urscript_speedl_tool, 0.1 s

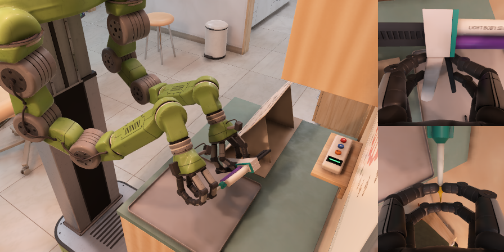R 39 679 536, 35 79 -51, 60 -61 -52, 3, tips 19 -10 130, 18 9 130, -18 6 129, -18 -6 129. L 148 714 715, 37 79 -48, -73 -7 -68, 34, tips 19 21 144, 18 -28 147, -18 -36 147, -18 30 145. Base. Camera 1597, 0 61 79, 100 0 0

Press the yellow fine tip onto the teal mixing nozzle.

speedl(in_tool([0.019, 0.003, -0.003, 0.00, 0.00, 0.00]), a=5) # right
rq_move(255) # right
set_thumb([0.000, 0.000, 0.000]) # right
set_index([0.000, 0.000, 0.000]) # right
set_middle([0.000, 0.000, 0.000]) # right
set_ring([0.000, 0.000, 0.000]) # right
speedl(in_tool([0.000, 0.000, 0.000, 0.00, 0.00, 0.00]), a=5) # left
rq_move(217) # left
set_thumb([0.000, 0.000, 0.000]) # left
set_index([0.000, 0.000, 0.000]) # left
set_middle([0.000, 0.000, 0.000]) # left
set_ring([0.000, 0.000, 0.000]) # left
set_base([0.000, 0.000, 0.00])
